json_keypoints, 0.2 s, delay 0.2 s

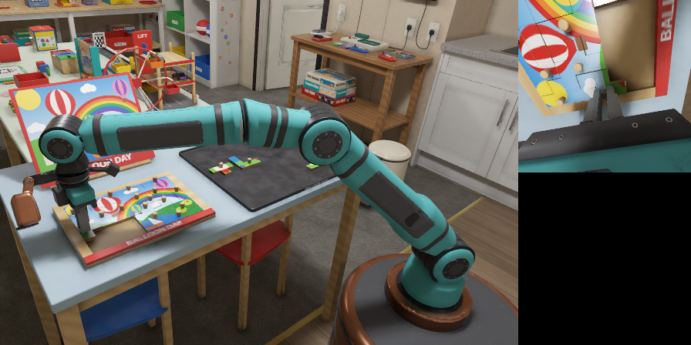R 180 984 817, 0 0 -100, -92 -40 0, 11. Camera -649 838 1422, 82 -28 -50, -29 -96 6
{"arm": {"points": [180.5, 984.5, 936.8, 194.4, 990.0, 816.7, 166.4, 977.8, 816.8]}}

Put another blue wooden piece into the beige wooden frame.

{"arm": {"points": [181.6, 985.4, 934.3, 190.7, 988.9, 814.3, 172.4, 980.9, 814.4]}}
